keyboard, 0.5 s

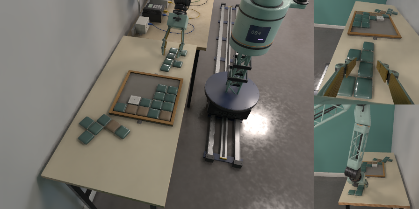R 86 877 1160, -21 76 -61, -95 0 33, 86. Base. Camera 915, 0 77 64, 100 1 0

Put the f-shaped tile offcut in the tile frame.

> f3 x40
